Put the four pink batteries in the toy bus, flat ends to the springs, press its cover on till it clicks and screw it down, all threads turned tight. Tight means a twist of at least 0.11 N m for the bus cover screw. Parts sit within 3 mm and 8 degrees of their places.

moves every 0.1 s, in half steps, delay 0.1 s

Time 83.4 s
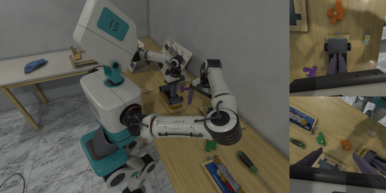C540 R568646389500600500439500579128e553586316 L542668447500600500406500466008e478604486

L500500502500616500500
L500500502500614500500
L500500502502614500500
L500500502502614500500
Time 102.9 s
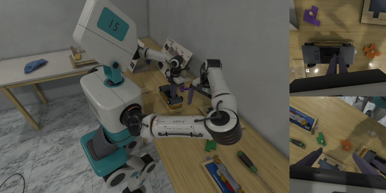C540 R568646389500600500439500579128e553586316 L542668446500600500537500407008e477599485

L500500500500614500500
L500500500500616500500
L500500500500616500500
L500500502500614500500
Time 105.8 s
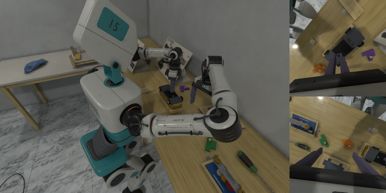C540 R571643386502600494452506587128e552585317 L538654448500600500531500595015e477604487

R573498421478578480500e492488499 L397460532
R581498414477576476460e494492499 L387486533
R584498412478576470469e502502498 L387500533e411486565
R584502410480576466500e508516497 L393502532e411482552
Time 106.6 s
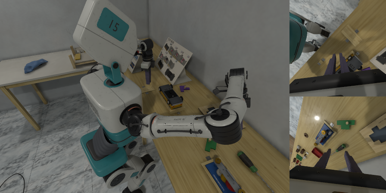C540 R605647350515588455566525571057e553586317 L498646460501600500531500595015e446597510

R565584434489558453500e526562499
R549580450491546457500e523554505 L498500500
R529566471493530471500e515538506
R513550486496514484500e511528505
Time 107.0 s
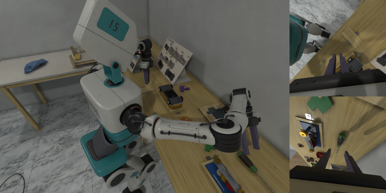C540 R618665336520578441593504537057e558599317 L497646460500600500531500595015e445597511

R506530495499504494500e506524497
R502516498
hold
hold
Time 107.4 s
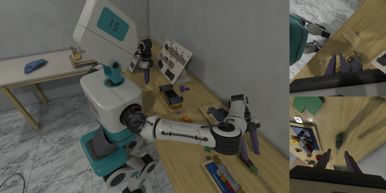C540 R619670335521576439594500533057e560603318 L497646460500600500531500595015e445597511

hold
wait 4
R500508502
R500518502
R500534500
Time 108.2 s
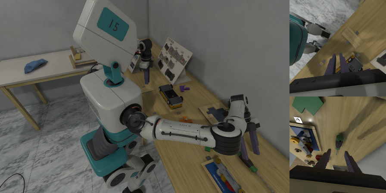C540 R619671335521577439594500533057e560604318 L497646460500600500531500595015e445597511

R500548500502500498500
R500552500
R500546502e506530501
R500530502
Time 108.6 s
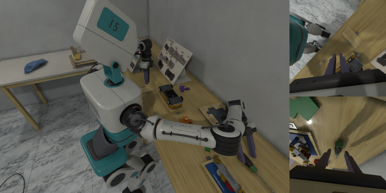C540 R619680335522577439594499533057e561607319 L497646460500600500531500595015e445597511

R500514500
R500502500
hold
hold
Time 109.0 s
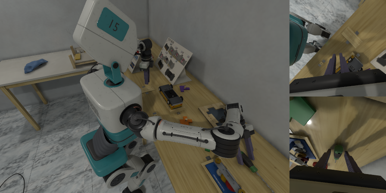C540 R619684336522577440594499533057e562610319 L497646460500600500531500595015e445597511

R500500500500500500460
R500500500500500500460
R500500500500500500460
hold
R500500500500500500460
R500500500500500500490
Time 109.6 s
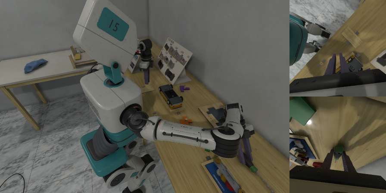C540 R619684336522577440594499533033e562610319 L497646460500600500531500595015e445597511

R500500500500500500490
R500500500500500500490
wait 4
R500488500
R498470502
R495440509
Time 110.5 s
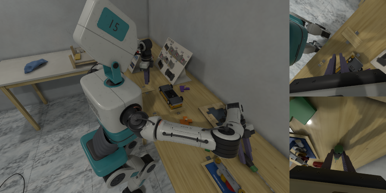C540 R619682336522577440594499533033e561610318 L497647460500600500531500595015e445597511

R486414518498500500500
R469402544
R452400570
R440400587500500502500e504446550
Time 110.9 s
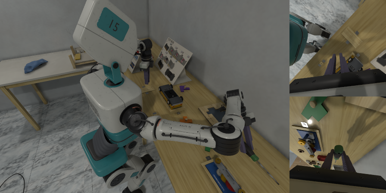C540 R614664343522577440594499533033e560604318 L497646460500600500531500595015e445597511

R433402598502500504500e493420563
R427402603514500513500e483410560
R424404605527498523500e473416549
R422408608538496530500e472430539
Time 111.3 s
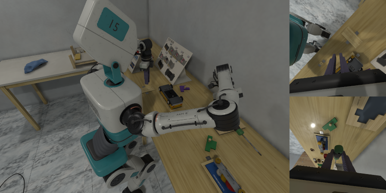C540 R599642364518582446594503534033e559589330 L497646460500600500531500595015e445597511

R422416612540496532500e474446537
R423438614542494531500e485468530
R423466614544492531500e496490521
R423488614546494529500e503504510
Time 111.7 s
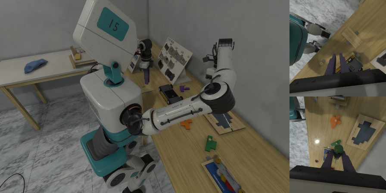C540 R582627388499596474590512541033e554577337 L497646460500600500531500595015e445597511

R423498614545494527500e509512505
R423500614547492527500e512518501
R423498616549494527500e514522496
R423498616549494527500e514526496
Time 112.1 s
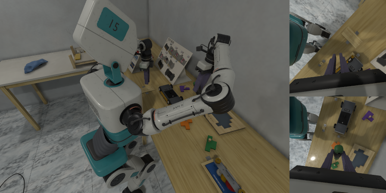C540 R565626412480598507585514551033e555579339 L497647460500600500531500595015e445597511

R424496613549494525500e516530496
R426494609549496523500e517534494
R431492603551496520500e519536492
R444492587546496519500e517538490
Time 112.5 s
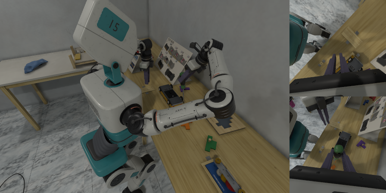C540 R548625436463585538580508559033e558585339 L497646460500600500531500595015e445597511

R459492565538498516500
R477494541525500511500
R488496519515500506500
R497500508
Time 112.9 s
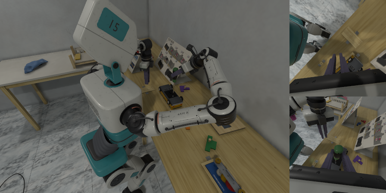C540 R541624448455570556579501561033e561591337 L497646460500600500531500595015e445597511

hold
R500500502
hold
hold
hold
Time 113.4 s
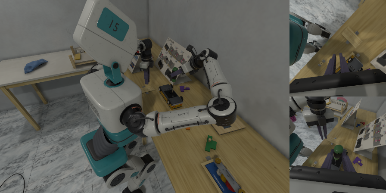C540 R540624449455569557579501562033e562592337 L497646460500600500531500595015e445597511

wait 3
R502504498502500500500
R502508496
R504514496502502500500
R504518496
R502518496
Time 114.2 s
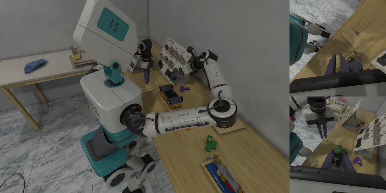C540 R541625448455568558579500561033e562594336 L497646460500600500531500595015e445597511

R502516498
R502514500
R500512500
R500510500500504500500
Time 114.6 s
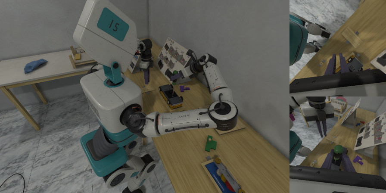C540 R541629447455568558579500561033e562595335 L497646460500600500531500595015e445597511

R500510502500510500500
R500510502500520500500
R502510502500530500500
R502508500500536500500
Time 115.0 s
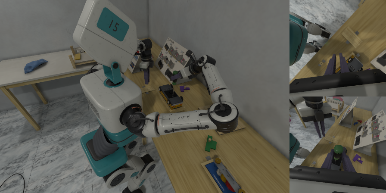C540 R541629448460568562584500554033e562595332 L497646460500600500531500595015e445597511

R502508500498536500500e481470472
R502508502498536500500
R502508500498538500500
R502508500498538500500
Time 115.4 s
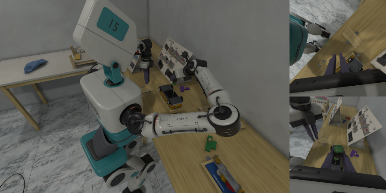C540 R542629448478567571596500530033e558589325 L497646460500600500531500595015e445597511

R502508500496536500500
R502508500496530500500
R502508498498524500500
R502508498498514502500
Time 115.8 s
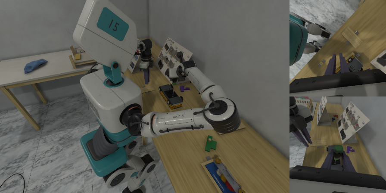C540 R542629448497567574600499505033e553581323 L497646460500600500531500595015e445597511

hold
hold
hold
hold
R502506500498502500500
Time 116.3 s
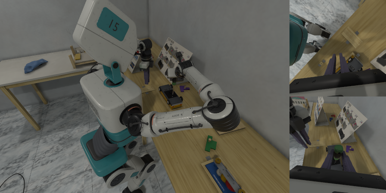C540 R542629448499567574600500501033e552580323 L497646460500600500531500595015e445597511

R502506500498498500500
R502500500498494500500
R502492500498490500500
R502488500
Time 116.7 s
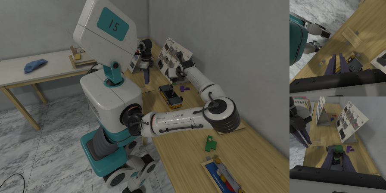C540 R542629448496567574600500505033e553581323 L497647460500600500531500595015e445597511

R500486500
R500482498500500498500
R505478493496500496500
R517488476481498492500
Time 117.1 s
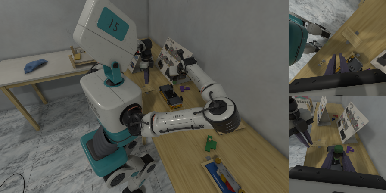C540 R542625447495568573600500507033e553582323 L497646460500600500531500595015e445597511

R533502452466498488500e487476510
R552508424458498485500e484476504
R565508402452496485500e488482499
R574508391450496486500e490484503
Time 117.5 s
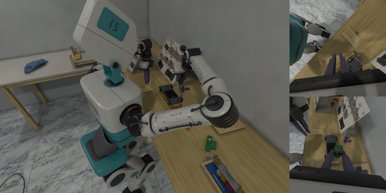C540 R551625435501585553599492510033e551578324 L497646460500600500531500595015e445597511

R576506389448496486500e491484507
R576504389448496486500e491484513
R576504387448496486500e492484515
R576504387446494486500e494486517
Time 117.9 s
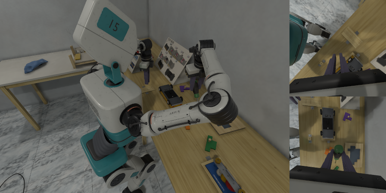C540 R567627410509598518598488517033e549575325 L497647460500600500531500595015e445597511

R576504387446494488500e498488520
R576516387447496490500e504496518
R576530387447496492500e508504515
R576554387447496492500e514512515
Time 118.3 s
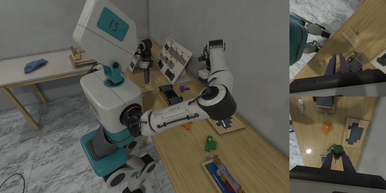C540 R583629386516597481596489526033e549573328 L497646460500600500531500595015e445597511

R576572389447496492500
R576582389451496494500
R574586391459496497500
R573590397473498497500e533572470
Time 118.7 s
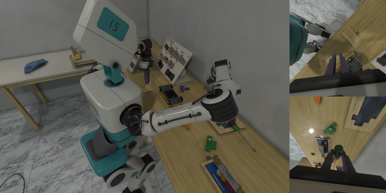C540 R599644362520583448595497532033e553578330 L497646460500600500531500595015e445597511

R571592403486498498500e532592450
R566594410e522590447
R556590423e511576454
R540582447e509566471
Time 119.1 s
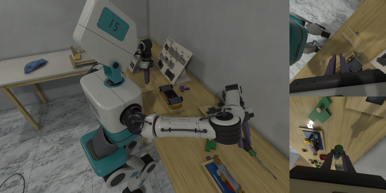C540 R614664342521577440595500532033e559595322 L497646460500600500531500595015e445597511

R526570467e506548483
R512554483
R504538496
R502532500e504518502
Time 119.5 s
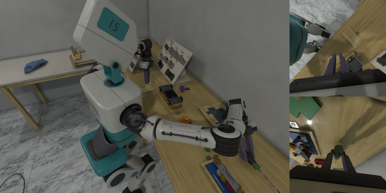C540 R618678335522577440594499533033e560605318 L497646460500600500531500595015e445597511

R500528500e504522500
R500526500
R500520500
R500510500
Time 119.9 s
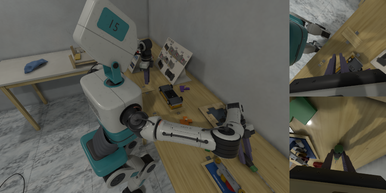C540 R619684335522577440594499533033e561609318 L497646460500600500531500595015e445597511

R500504500
hold
hold
R500504500500500500525
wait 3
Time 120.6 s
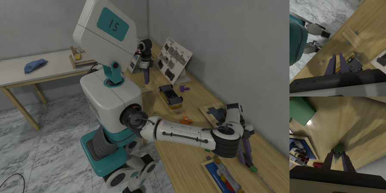C540 R619684336522577440594499533033e561610318 L497646460500600500531500595015e445597511

hold
hold
R498496498
R498486498
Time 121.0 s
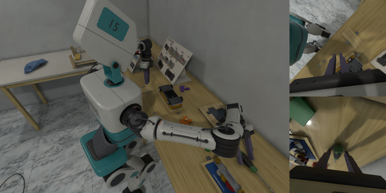C540 R619684336522577440594499533058e562610319 L497646460500600500531500595015e445597511

R500462500
R502434502
R500416500
R500410500
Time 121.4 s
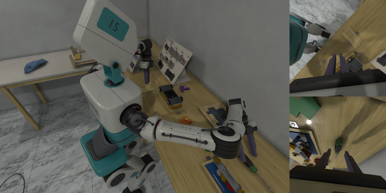C540 R619674336522577440594498533058e560607317 L497646460500600500531500595015e445597511

R500420500
R500438500
R500462500
R502484500
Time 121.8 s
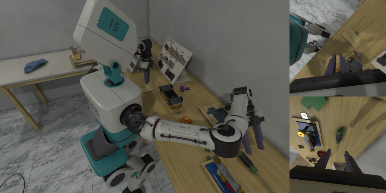C540 R618658336522577441594498533058e559603315 L497646460500600500531500595015e445597511

hold
hold
hold
hold
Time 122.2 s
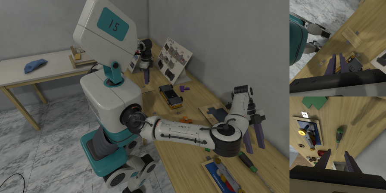C540 R619657336522577440594499533058e559602316 L497646460500600500531500595015e445597511

hold
hold
hold
hold
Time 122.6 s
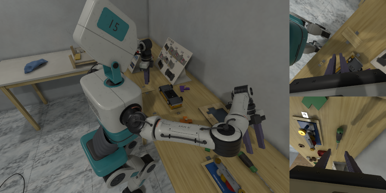C540 R619657336522577440594499533058e559602316 L497646460500600500531500595015e445597511

hold
hold
hold
hold
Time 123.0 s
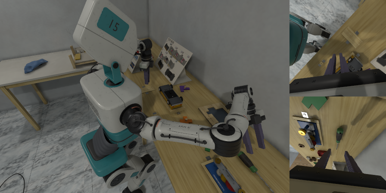C540 R619657336522577440594499533058e559602316 L497646460500600500531500595015e445597511

done
